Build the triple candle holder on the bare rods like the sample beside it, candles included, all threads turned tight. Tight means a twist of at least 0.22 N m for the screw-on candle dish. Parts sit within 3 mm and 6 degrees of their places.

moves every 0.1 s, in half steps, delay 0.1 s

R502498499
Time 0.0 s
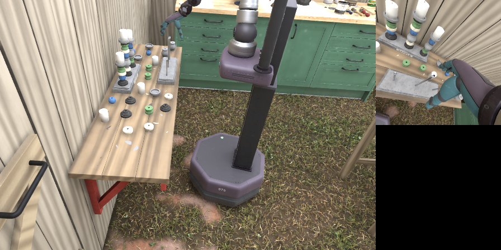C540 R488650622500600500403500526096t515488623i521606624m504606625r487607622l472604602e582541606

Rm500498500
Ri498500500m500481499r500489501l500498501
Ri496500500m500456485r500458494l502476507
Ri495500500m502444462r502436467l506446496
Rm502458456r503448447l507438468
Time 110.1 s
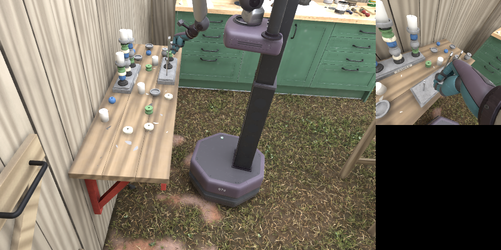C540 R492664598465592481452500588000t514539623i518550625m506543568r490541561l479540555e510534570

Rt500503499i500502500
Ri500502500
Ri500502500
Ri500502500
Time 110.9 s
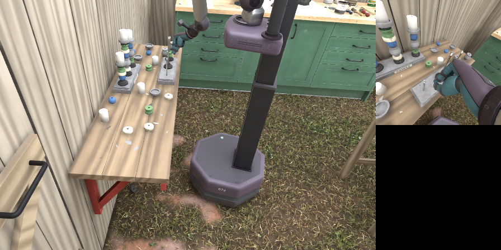C540 R492664598465592481452500588000t514539623i519550625m506543568r490541561l479540555e510534570

Ri500502500
Ri500502500
Ri500502500
Ri500502500
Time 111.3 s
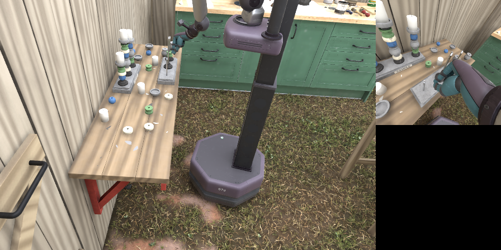C540 R492664598465592481452500588000t514539623i519550625m506543568r490541561l479540555e510534570

Ri500502500
Rt500504499i500502500
Ri500502500
Ri500502500
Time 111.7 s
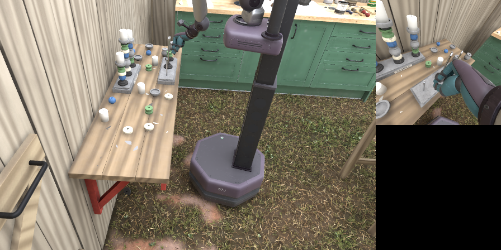C540 R492664598465592481452500588000t514539623i519550625m506543568r490541561l479540555e510534570

Ri500502500
Ri500502500
Ri500502500
Ri500502500
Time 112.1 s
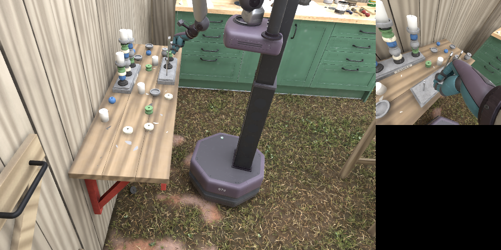C540 R492664598465592481452500588000t514539623i519550625m506543568r490541561l479540555e510534570

Ri500502500
Ri500502500
Ri500502500
Ri500502500
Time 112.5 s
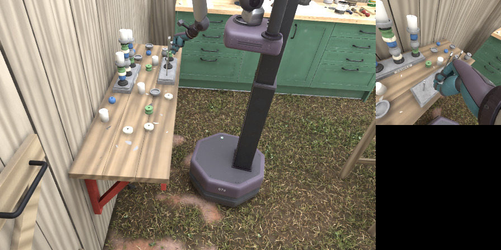C540 R492664598465592481452500588000t514539623i519550625m506543568r490541561l479540555e510534570

Ri500502500
Ri500502500
Ri500502500
Ri500502500
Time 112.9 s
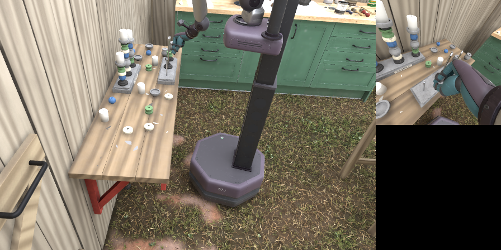C540 R492664598465592481452500588000t514539623i519550625m506543568r490541561l479540555e510534570

Ri500502500
Ri500502500
Ri500502500
Ri500502500
